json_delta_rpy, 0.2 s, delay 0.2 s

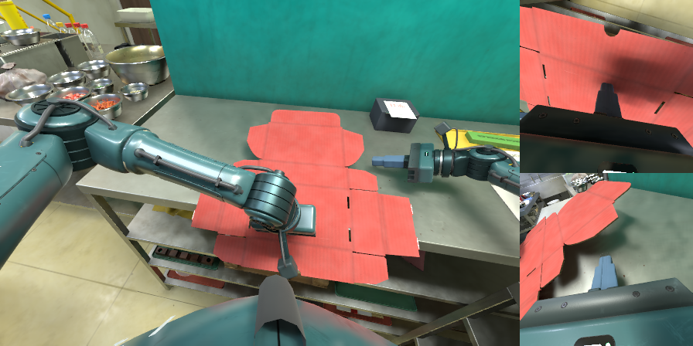R 585 -289 39, 42 83 -37, 89 -45 0, 0. L 374 -49 8, 35 -25 -90, 16 96 -21, 0. Base. Head 4 44. Camera 111 5 428, 72 5 -69, 6 -100 0

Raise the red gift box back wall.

{"right": {"position": {"x": 11.5, "y": 30.1, "z": -3.4}, "rotation": {"roll": 0.1, "pitch": 0.0, "yaw": 0.4}}}
